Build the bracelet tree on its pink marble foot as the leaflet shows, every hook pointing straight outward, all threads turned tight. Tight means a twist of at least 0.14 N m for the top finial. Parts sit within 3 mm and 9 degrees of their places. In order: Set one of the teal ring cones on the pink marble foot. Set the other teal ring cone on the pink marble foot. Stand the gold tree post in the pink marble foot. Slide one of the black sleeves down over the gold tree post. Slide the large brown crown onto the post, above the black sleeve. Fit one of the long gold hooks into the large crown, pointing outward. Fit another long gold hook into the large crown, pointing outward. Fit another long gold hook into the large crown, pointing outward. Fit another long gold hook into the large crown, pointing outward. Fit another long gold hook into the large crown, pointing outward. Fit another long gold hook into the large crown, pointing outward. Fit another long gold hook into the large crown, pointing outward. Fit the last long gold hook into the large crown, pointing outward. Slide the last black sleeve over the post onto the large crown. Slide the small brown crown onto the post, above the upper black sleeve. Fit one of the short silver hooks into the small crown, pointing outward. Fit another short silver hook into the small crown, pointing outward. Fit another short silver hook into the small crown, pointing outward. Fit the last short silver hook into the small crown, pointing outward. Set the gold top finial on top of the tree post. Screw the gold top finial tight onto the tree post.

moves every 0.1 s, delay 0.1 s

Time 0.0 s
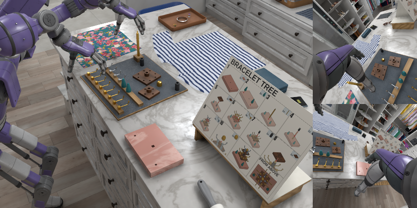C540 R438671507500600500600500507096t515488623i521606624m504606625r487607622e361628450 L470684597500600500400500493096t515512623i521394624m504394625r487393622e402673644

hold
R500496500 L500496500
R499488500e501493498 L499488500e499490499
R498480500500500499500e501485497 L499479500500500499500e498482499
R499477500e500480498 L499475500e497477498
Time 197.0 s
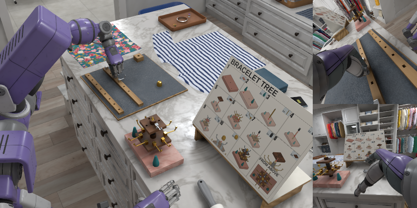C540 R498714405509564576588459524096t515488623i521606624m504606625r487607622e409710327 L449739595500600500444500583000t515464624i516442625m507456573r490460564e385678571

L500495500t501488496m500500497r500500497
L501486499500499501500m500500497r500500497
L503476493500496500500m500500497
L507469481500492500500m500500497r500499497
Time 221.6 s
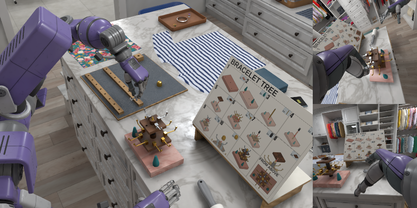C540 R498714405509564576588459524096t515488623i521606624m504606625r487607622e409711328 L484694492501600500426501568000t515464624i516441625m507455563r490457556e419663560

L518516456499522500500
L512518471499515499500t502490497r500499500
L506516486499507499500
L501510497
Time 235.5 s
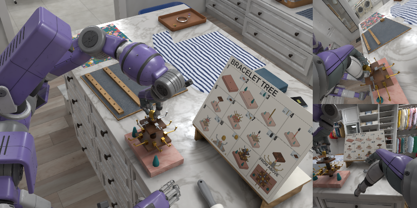C540 R498714405509564576588459524096t515488623i521606624m504606625r487607622e410711327 L496700479500600501562501421017t515469624i524438625m506438625r490458556e451641498

L500502498502500500500
L500502500
L500503500
L500503500
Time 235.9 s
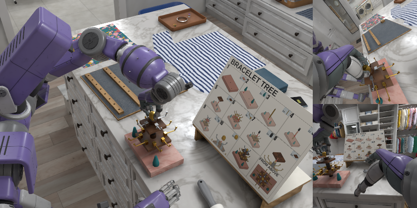C540 R498714405509564576588459524096t515488623i521606624m504606625r487607622e410711327 L496701479500600502562502421017t515469624i524438625m506438625r490458556e452641497

L500503500
L500502500
L500502500
L500502500
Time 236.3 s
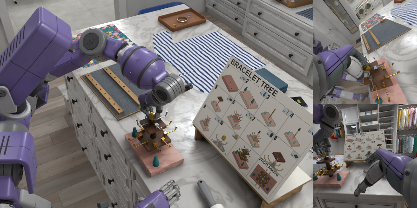C540 R498714405509564576588459524096t515488623i521606624m504606625r487607622e410711327 L496702479500600502562502421017t515469624i524438625m506438625r490458556e452642497

hold
hold
L500501500500508500500t501481494i498511496r500499500
L500501500499518500500t501480493i498512496m500510496
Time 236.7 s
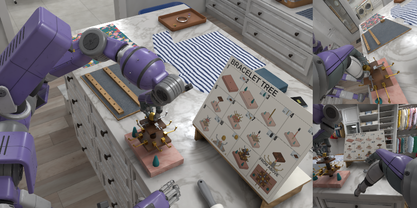C540 R498714405509564576588459524096t515488623i521606624m504606625r487607622e410711327 L496702479500600503558502419016t516469624i524438625m506438625r490457556e452641497

L500500500499533500500
L501500501499547500500t501479493e486480519
L500500500499554500500
L499500500499555501500e485491538
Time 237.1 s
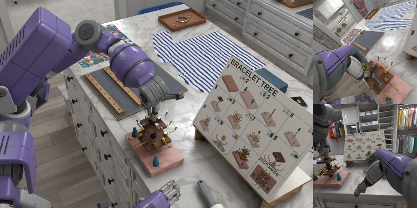C540 R498714405509564577588459524096t515488623i521606624m504606625r487607622e409711328 L496702479501600501498501400016t515470624i524438625m506438625r490457556e447634505

L500499501499554501500
L501499501499554501500
L500499500499554501500e484513551
L499499500499553500500
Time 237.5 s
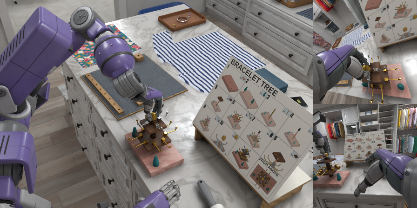C540 R498714405509564577588459524096t515488623i521606624m504606625r487607622e409711328 L496702479499600500426500433017t515470624i524438625m506438625r490457556e440636525

L500499501499555500500
L500499500499555500500e476520544
L500500500499553500500
L500500500500551500500
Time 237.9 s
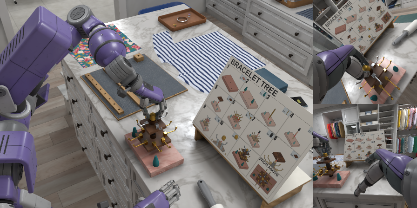C540 R498714405509564577588459524096t515488623i521606624m504606625r487607622e409711328 L496702479500600500400500508017t515470624i524438625m506438625r490457556e431645545

L500499501500549501500
L500499501499546501500e495520513
L501500501499544501500e502516505
L501500500499544500500
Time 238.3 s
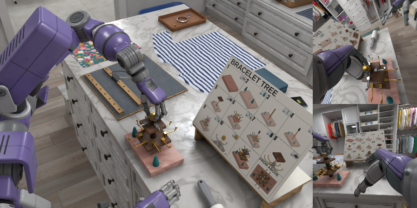C540 R498714405509564576588459524096t515488623i521606624m504606625r487607622e409711328 L496702479500600500429500571017t515470624i524438625m506438625r490457556e429654551

L500500500500545500500
L500500500500550500500e525520484
L500500500500553500500
L500500500500556500500e534511466
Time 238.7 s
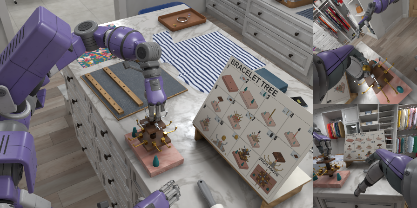C540 R498714405509564576588459524096t515488623i521606624m504606625r487607622e409711327 L496702479500600500493500600017t515470624i524438625m506438625r490457556e439663545

L500500499500556500500
L500500499501553500500
L500500500501551499500e529499452
L500500500501539499500
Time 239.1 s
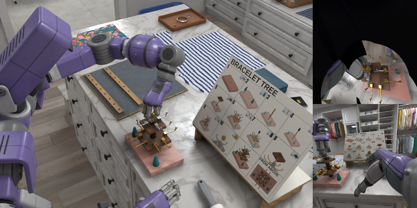C540 R498714405509564576588459524096t515488623i521606624m504606625r487607622e409710328 L496702479500600498567501574016t515470624i524438625m506438625r490457556e452665527

L500499500502528500500
L500499500502514500500
hold
hold
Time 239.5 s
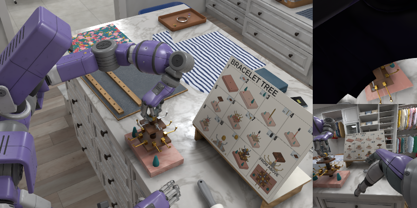C540 R498714405509564576588459524096t515488623i521606624m504606625r487607622e409710328 L496702479499600499584501555016t515470624i524438625m506438625r490457556e455665519

Lt501484495i498509497m500507497
L500500500t500494499i499503499m500502499
Lt500501500i500499500m500499500
Lt500501500i500499500m500499500
Lt500501500i500498500m500498500
Lt500502500i500498500m500498500
Lt500504500i500495500m500495500r500501502
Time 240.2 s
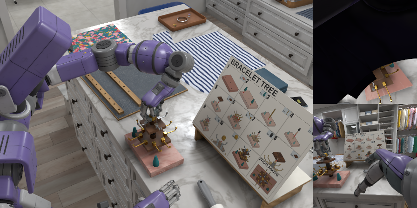C540 R498714405509564576588459524096t515488623i521606624m504606625r487607622e409711328 L496702479500600500584500555022t515473625i524435625m506435625r490457556e455665519

Lt500504500m500495500r500501505
Lt500502500r500503506
Lm500499500r500502506
Lr500501505
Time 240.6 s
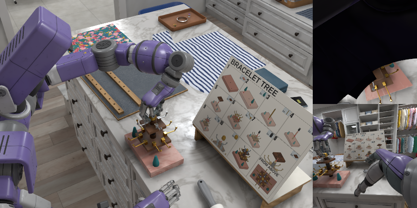C540 R498714405509564576588459524096t515488623i521606624m504606625r487607622e409711328 L496702479500600500584500555030t515476625i524431625m506430625r490460562e455665519

hold
L500500500500497500500r500500502
L500500500500492500500
L500500501500484500500
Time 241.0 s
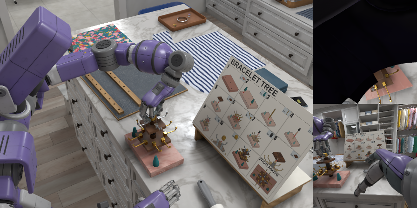C540 R498714405509564577588459524096t515488623i521606624m504606625r487607622e409711328 L496702479500600500580500560030t515476625i524431625m506431625r490460566e454665521

L500500501500469500500e484497531
L500500501501454500500
L499499501500446500500
L499499500499445499500e467496545
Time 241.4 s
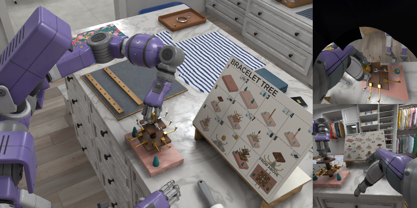C540 R498714405509564577588459524096t515488623i521606624m504606625r487607622e409711328 L496702479499600501532499595030t515476625i524431625m506431625r490460566e446664537

L500499500499445499500
L500499500499446500500e466484530
L499499500499449500500
L499499499499452499500e476470510
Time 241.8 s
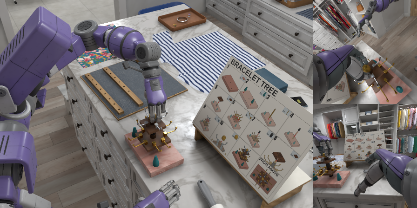C540 R498714405509564577588459524096t515488623i521606624m504606625r487607622e409711328 L496702479499600501454499589030t515476625i524431625m506431625r490460566e432658550

L500500499500455499500
L500499499500456500500
L500500499500456500500e499480491
L500500500500453500500e508487486
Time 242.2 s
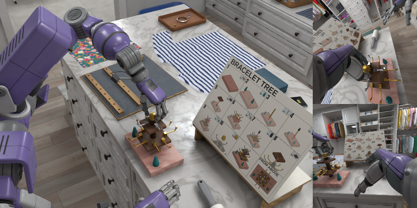C540 R498714405509564577588459524096t515488623i521606624m504606625r487607622e409711328 L496702479499600501408499540030t515476625i524431625m506431625r490460566e428646548

L501500500500452500500
L501499499500449500500
L501499499500446500500e523478459
L501500499501444500500
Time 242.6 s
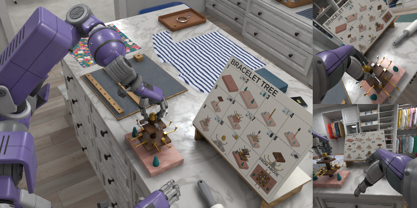C540 R498714405509564576588459524096t515488623i521606624m504606625r487607622e409710327 L496702479499600499406499467030t515476625i524431625m506431625r490460566e435639536

L500500500501445500500e524487451
L500501500501444500500
L500500500500445501500
L500501499500448501500e518504460
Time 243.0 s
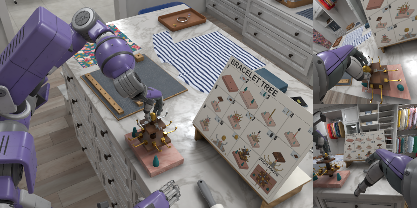C540 R498714405509564576588459524096t515488623i521606624m504606625r487607622e409711327 L496702479500600499461500408030t515476625i524431625m506431625r490460566e445637517

L500500499501452501500e514503462
L500499499501462501500
L499500499500472500500
L500501500500485500500
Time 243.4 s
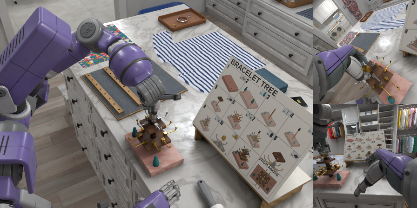C540 R498714405509564576588459524096t515488623i521606624m504606625r487607622e409710327 L496702479500600500518500402030t515476625i524431625m506431625r490460566e450639505

L500501500500495500500
hold
hold
Lt500497500i500503500m500502500
Lt500494500i500505500m500505500
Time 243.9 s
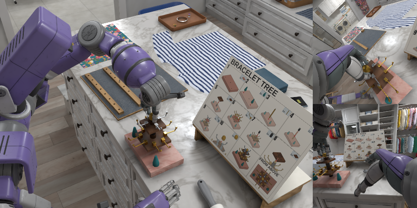C540 R498714405509564576588459524096t515488623i521606624m504606625r487607622e409711327 L496702479500600500523500403030t515476625i524431625m506431625r490460566e450640504

Li500505500
Lt500495500i500506500m500505500
Lt499500500i500506500m500505500
Lt500497499i499502499m500501499
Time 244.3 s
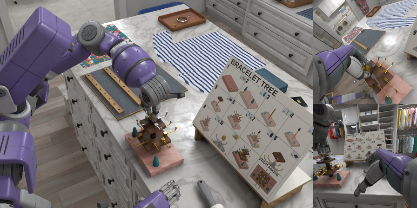C540 R498714405509564577588459524096t515488623i521606624m504606625r487607622e409711328 L496702479500600500523500403020t515471625i524437626m506436626r490460566e450640504

L500500500t501487496i498504498m500504498r500500498
Lt502477493i498508497m500507497r500500497
L500500500500501500500t502476492i498511497m500510496r500500497
L500499500500507500500i498512496r500500497
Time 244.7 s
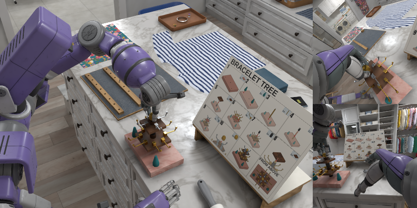C540 R498714405509564577588459524096t515488623i521606624m504606625r487607622e409711328 L496702479500600500522500403017t516469624i524437625m506436625r490460563e450640504

L500499500500516500500m499511495r500500497
L500500500500531500500r500500497e490489515
L499499500499545500500t501481493i499510497m499510496r500499497
L499499501499553500500t501484495i499508498m500508498r500499497
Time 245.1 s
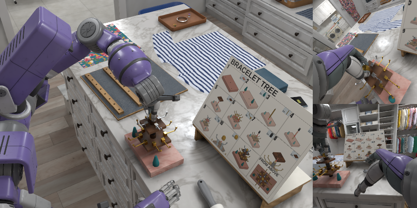C540 R498714405509564577588459524096t515488623i521606624m504606625r487607622e409711328 L497702479500600500488500401017t516469624i523438625m506437625r490460560e446636511

L499500501500554500500t501481494i499509497m500509497e480495540
L500500500500554500500t501479493i498511497m500510496r500499498
L499500500499554500500t501478492i498511496e477507546
L500500501499554500500r500499499
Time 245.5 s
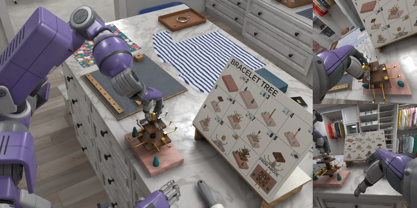C540 R498714405509564577588459524096t515488623i521606624m504606625r487607622e409711328 L496702479499600500419500441017t516469624i523438626m506437625r490458557e438636530

L500500501499554500500r500499499e476520546
L500500501499553500500
L500500501499550500500
L501500501499548500500e489522522
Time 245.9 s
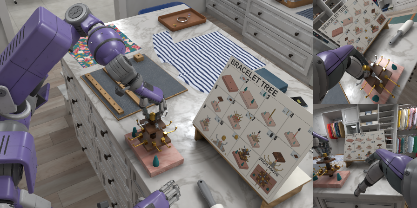C540 R498714405509564577588459524096t515488623i521606624m504606625r487607622e409711327 L496702479499600501401499517017t516469624i523438625m506437625r490457556e429646547

L501500501499545500500
L501500501499544500500
L501500501499543501500
L501500501499545501500
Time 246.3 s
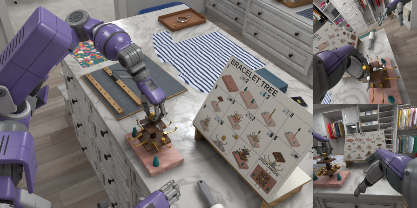C540 R498714405509564576588459524096t515488623i521606624m504606625r487607622e409711327 L496702479500600501434500575017t516469624i523438625m506437625r490457556e430656551

L501500500499549501500
L501500500500552501500
L501500499500554501500t500478492e533511467
L501500499499555501500
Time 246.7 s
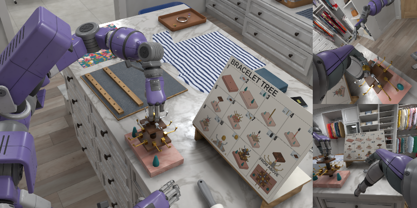C540 R498714405509564576588459524096t515488623i521606624m504606625r487607622e409710327 L496702479500600501502499600017t516469624i523438625m506437625r490457556e442664542

L500500499499550501500
L500500499500542501500
L500500499501533500500e516497468
L499500499501526500500
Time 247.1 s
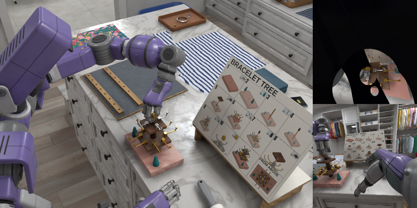C540 R498714405509564576588459524096t515488623i521606624m504606625r487607622e409710327 L496702479500600499565501576017t515469624i523438625m506437625r490457556e452665526

L499500500501516501500
hold
L500500500500501500500
hold
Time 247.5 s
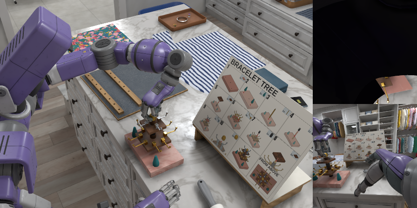C540 R498714405509564576588459524096t515488623i521606624m504606625r487607622e409710328 L496702479499600500578501562017t515469624i523438625m506437625r490457556e454665522

Lt500482494i499509497m500509496
Lt500492498i500504499m500504499
Lt500501500i500499500m500499500
Lt500501500
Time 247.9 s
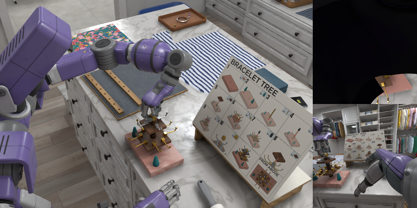C540 R498714405509564576588459524096t515488623i521606624m504606625r487607622e409711328 L496702479500600499578501562020t515471624i524436625m506435626r490457556e454665522

Lt500501500i499498500m500498500
Lt500501500i500498500m500498500
Lt500504500i500496500m500496500r500500501
Lt500505500i500496500r500502505
Lt500503500i500497500r500503506
Lr500502506
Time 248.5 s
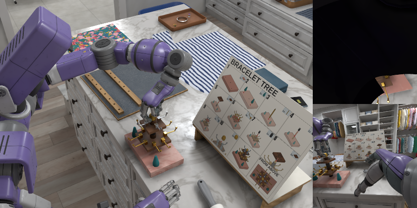C540 R498714405509564577588459524096t515488623i521606624m504606625r487607622e409711328 L496702479500600499578501562029t515475624i523432625m506431625r490459559e454665522

Lr500500505
Lr500500504
L500500500500498500500
L500500500501493500500
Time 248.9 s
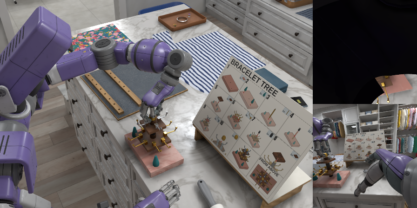C540 R498714405509564576588459524096t515488623i521606624m504606625r487607622e409711328 L496702479500600500578501562030t515476624i523431625m506431626r490460565e454665522

L500499500501486500500
L500499500500472500500m501500500
L500500500500456500500e476498541
L499500501500447500500
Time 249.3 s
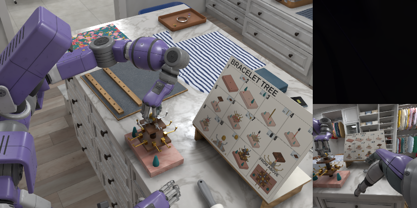C540 R498714405509564577588459524096t515488623i521606624m504606625r487607622e409711328 L496702479500600501554500584030t515476624i523431625m506431626r490460566e448665533

L499499500499445500500e465493544
L499500500499445499500
L500500500500445499500e466483529
L500499499499449500500e471474518
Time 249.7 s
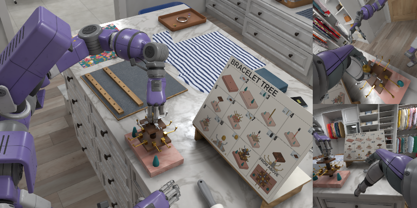C540 R498714405509564577588459524096t515488623i521606624m504606625r487607622e409711328 L496702479500600501476499597030t515476624i523431625m507431625r490460566e434660548

L499499499499453500500
L499499500500456500500
L500500500500456500500e492471493
L500500499500456500500e501480490
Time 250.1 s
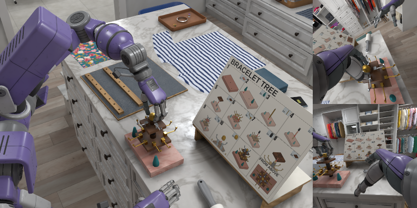C540 R498714405509564577588459524096t515488623i521606624m504606625r487607622e409711328 L496702479499600501419499558030t515476624i523431625m507431625r490460566e428648549

L500500499500453500500e511489485
L501500499500449500500
L501499499500446499500
L501499499501445499500e524480458
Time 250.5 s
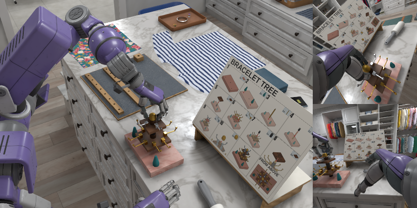C540 R498714405509564576588459524096t515488623i521606624m504606625r487607622e409710328 L496702479499600500401499489030t515476624i523431625m507431625r490460566e434642539

L501500500501445500500
L501500500501444501500e524490452
L500501500500445501500e521493452
L500500499500446501500e518496454
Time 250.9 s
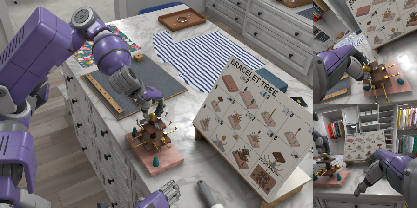C540 R498714405509564576588459524096t515488623i521606624m504606625r487607622e409710327 L496702479500600499441499420030t515476624i523431625m507431625r490460566e444637519

L500500499501452501500
L500501499501459501500
L500500500500468500500
L499500500500474500500
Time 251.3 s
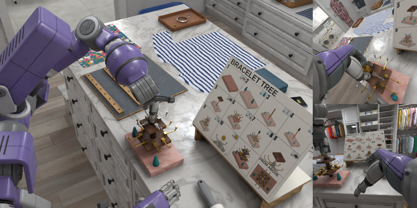C540 R498714405509564576588459524096t515488623i521606624m504606625r487607622e409710327 L497702479500600500504500400030t515476624i523431625m507431625r490460566e450639507

L499500500500485500500
hold
L500500500500499500500
hold
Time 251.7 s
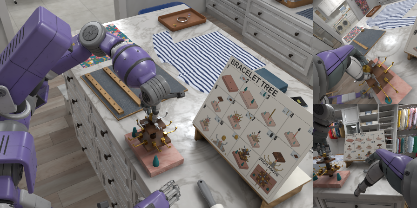C540 R498714405509564576588459524096t515488623i521606624m504606625r487607622e409710328 L496702479500600500523500403030t515476624i523431625m507431625r490460566e451641505

Lt500498500i500502500m500502500
Lt500495500i500505500m500506500
Lt500495500
Lt500495500i500505500m500506500
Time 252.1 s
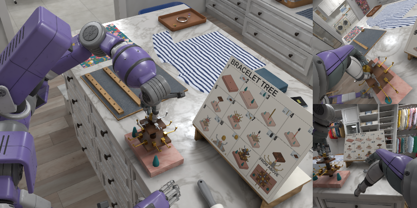C540 R498714405509564576588459524096t515488623i521606624m504606625r487607622e409710328 L496702479500600500523500403023t515473624i523434625m507434626r490460566e451641505

Lt500501500i500505500m500501500
Lt500498499i500501499m499502499
Lt501488496i499504498m499506497r500500499
Lt502481495i499506498m499508497r500500497
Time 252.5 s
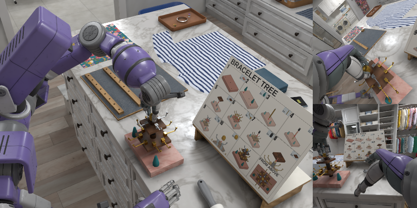C540 R498714405509564576588459524096t515488623i521606624m504606625r487607622e409710328 L496702479500600500523500403021t515472624i524437625m506436626r490460566e451641505

L500500500500501500500t501483495i499507498m500508497
L500500500500507500500t501485496r500500497e497495501
L500500500500515500500r500500497
L500500500500529500500
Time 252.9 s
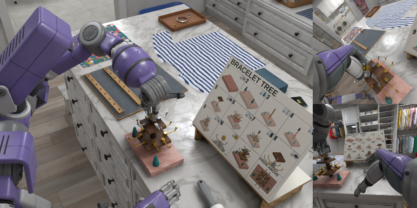C540 R498714405509564576588459524096t515488623i521606624m504606625r487607622e409711327 L496702479500600500516500401018t516469624i524437625m506437625r490460562e450639506

L500500500500545500500t500486496r500499497
L500500500500552500500t500485496i499508498m500509497e482489534
L500500500499554500500t500482494i499509497m500510496r500499497
L499500500499553500500t501480493i498510497
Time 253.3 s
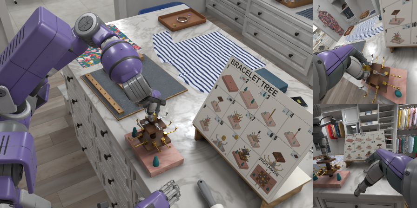C540 R498714405509564577588459524096t515488623i521606624m504606625r487607622e409711328 L496702479500600500451500413017t516470624i524437625m506437625r490459558e443636520

L499500500499554500500t501479493m499511496r500499498e476506547
L500500501499553500500
L500500501500554500500r500499499e476519545
L500500501500552500500
